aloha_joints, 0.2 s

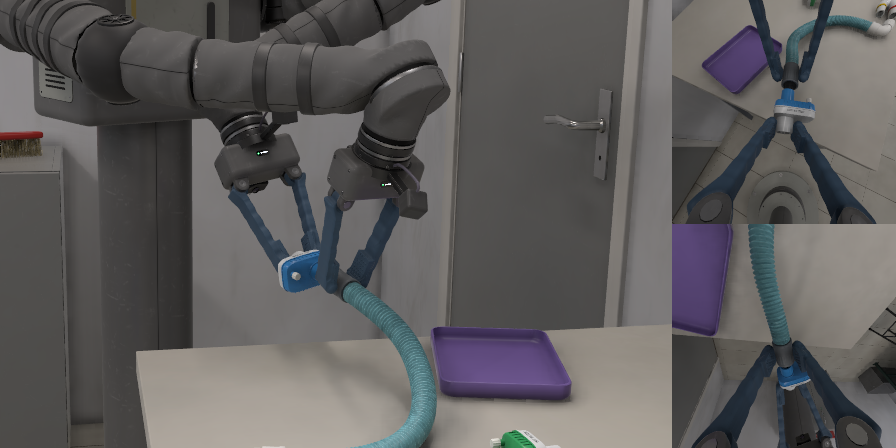R joints 79 9 -79 48 140 -134 97, 587 -82 907, -37 1 -93, -11 -99 3, 27. L joints 100 0 -117 112 -154 94 82, 483 -67 904, 60 2 -80, -16 -98 -15, 24. Camera 1526 -897 1240, -74 63 -21, 65 76 2
[1.746, -0.007, -2.050, 1.953, -2.683, 1.649, 1.430, 0.19, 1.375, 0.154, -1.381, 0.840, 2.448, -2.347, 1.694, 0.22]

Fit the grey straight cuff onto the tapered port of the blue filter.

[1.795, -0.080, -2.047, 1.848, -2.501, 1.669, 1.267, 0.00, 1.397, 0.111, -1.433, 0.801, 2.482, -2.400, 1.745, 0.00]
